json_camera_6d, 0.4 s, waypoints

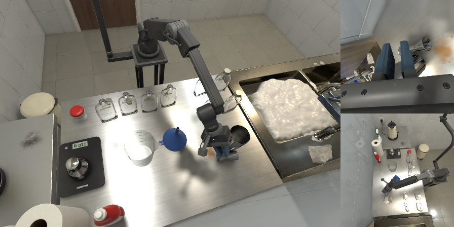R 207 148 679, 45 82 36, -78 17 60, 14. Camera 770, 9 -51 -86
{"arm": {"position": [0.207, 0.148, 0.679], "rotation": [-0.425, 0.553, -0.716, -0.784, 0.170, 0.597], "gripper": 0.014}}

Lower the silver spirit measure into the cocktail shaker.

{"arm": {"position": [0.203, 0.163, 0.698], "rotation": [-0.624, 0.585, -0.517, -0.607, 0.054, 0.793], "gripper": 0.014}}
